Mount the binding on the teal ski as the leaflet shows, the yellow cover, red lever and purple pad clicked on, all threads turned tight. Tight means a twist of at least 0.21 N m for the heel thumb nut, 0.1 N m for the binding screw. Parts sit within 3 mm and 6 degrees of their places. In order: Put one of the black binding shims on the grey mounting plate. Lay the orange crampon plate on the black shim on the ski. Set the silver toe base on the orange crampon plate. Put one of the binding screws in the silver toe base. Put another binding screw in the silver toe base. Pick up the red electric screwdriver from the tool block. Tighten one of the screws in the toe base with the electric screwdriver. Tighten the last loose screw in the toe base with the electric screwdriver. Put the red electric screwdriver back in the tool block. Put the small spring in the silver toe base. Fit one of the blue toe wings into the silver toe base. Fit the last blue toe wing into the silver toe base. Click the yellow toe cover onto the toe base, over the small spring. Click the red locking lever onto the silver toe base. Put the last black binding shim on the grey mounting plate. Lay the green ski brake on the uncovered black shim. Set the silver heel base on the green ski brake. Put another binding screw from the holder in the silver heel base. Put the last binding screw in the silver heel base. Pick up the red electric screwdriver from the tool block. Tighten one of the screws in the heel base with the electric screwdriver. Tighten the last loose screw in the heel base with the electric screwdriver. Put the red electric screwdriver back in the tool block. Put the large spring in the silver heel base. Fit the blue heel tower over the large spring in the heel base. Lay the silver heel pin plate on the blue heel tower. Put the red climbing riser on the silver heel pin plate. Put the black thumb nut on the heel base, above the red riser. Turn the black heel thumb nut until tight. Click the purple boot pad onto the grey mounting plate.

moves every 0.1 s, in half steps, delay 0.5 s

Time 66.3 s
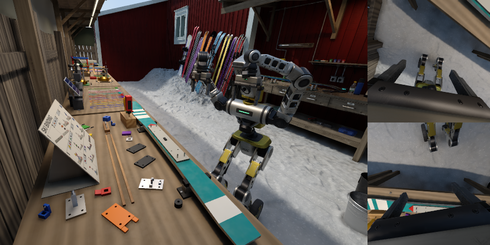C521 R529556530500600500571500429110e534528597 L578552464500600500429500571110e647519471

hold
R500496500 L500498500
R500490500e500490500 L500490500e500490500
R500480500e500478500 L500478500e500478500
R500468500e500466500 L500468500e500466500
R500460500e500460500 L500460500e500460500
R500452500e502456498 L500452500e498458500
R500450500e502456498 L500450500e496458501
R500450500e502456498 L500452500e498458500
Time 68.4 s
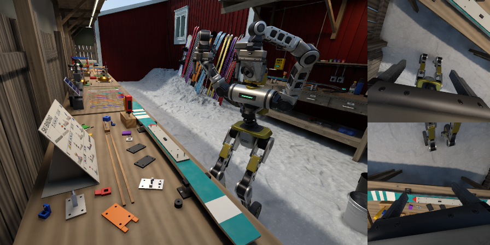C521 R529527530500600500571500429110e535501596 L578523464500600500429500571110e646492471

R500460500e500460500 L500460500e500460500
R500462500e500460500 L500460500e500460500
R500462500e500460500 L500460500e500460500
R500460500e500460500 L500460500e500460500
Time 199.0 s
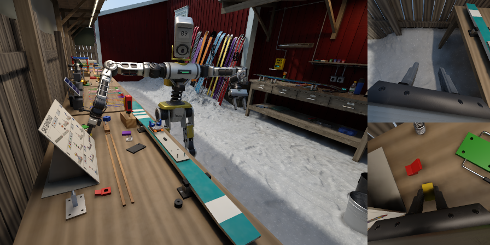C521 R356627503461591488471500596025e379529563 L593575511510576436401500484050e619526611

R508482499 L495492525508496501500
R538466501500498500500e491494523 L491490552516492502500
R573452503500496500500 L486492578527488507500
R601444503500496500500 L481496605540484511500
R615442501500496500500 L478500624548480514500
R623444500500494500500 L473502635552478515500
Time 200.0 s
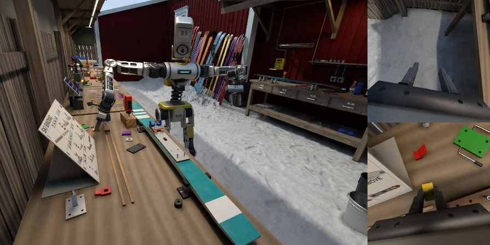C521 R373615503462591487469500595025e377527568 L590573530511590458403499474050e620523615

R627456502502492500500 L491502541515494506500
R630458503500492500500 L496500519
R630462503500494500500 L499500506
R630468503500494500500e569520408
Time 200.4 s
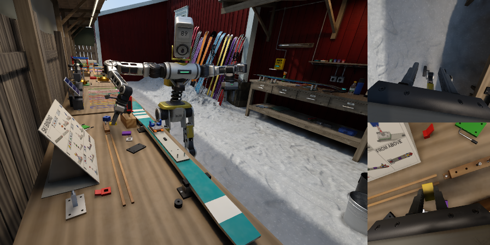C521 R400604503462591485464501593025e378528565 L585573556504600491408500460050e621520622

R630476503502494500500e581514409
R619486503500496500500
R603502503500496500500
R571512501
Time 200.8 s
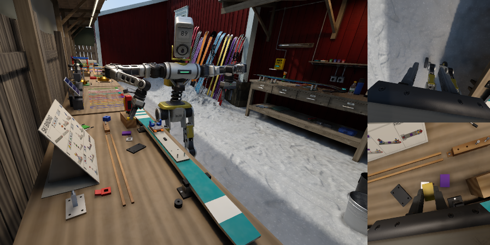C521 R431593504463591483459500591025e388534546 L583573564500600500410500457050e622520625

R540518501500498498500
R516512500
hold
R500502500
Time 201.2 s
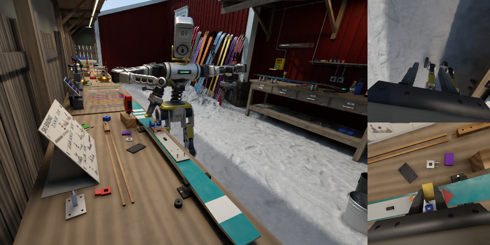C521 R456590504463591482456500590025e406538529 L583573564500600500410500457050e622520625

hold
hold
hold
R500506502
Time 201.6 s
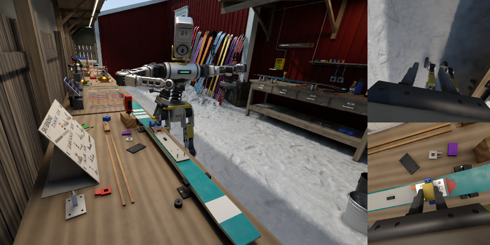C521 R461593504464591482455500589025e410539526 L583573564500600500410500457050e622520625

R500512502
R500514500
R500514500
R500520500
R500524500
R500524500
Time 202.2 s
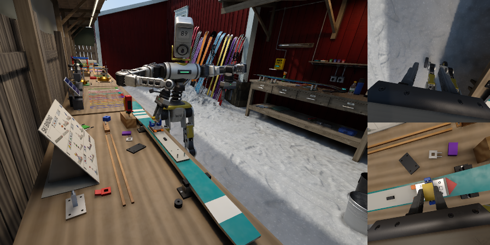C521 R461594504464591482455500589025e410540526 L583573564500600500410500457050e622520625

R500520500
R500512500
hold
hold
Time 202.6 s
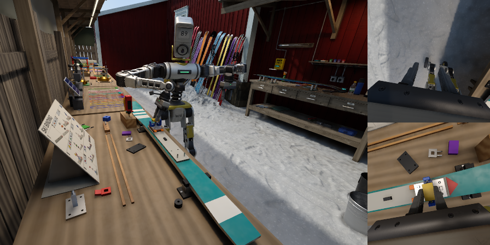C521 R461597504464591482455500589025e410541526 L583573564500600500410500457050e622520625

R500510500
R500518500
R500526500
R500532500
